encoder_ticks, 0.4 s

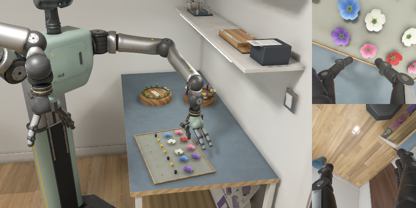R joints -15 135 26 124 -66 37 59, 420 -325 393, 0 0 -100, 0 100 0, 126, tips 0 -75 145, 23 74 147, 0 74 147, -23 74 147. L joints 84 44 -108 73 -67 3 103, 586 361 70, 0 0 -100, -96 29 0, 45, tips 0 32 145, 23 -102 129, 0 -31 147, -23 -102 129. Torso joints 831. Base. Camera 1249 -820 944, -54 71 -45, 80 60 -1
1874,3581,2345,3464,1301,2464,2722,126,0,-75,145,23,74,147,0,74,147,-23,74,147,3007,2548,816,2873,1282,2078,3217,45,0,32,145,23,-102,129,0,-31,147,-23,-102,129,831,0,0,2048

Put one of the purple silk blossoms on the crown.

1876,3580,2345,3465,1301,2465,2723,126,0,-75,145,23,74,147,0,74,147,-23,74,147,2990,2413,803,2711,1295,2121,3211,46,0,32,145,23,-102,129,0,-31,147,-23,-102,129,831,0,0,2048
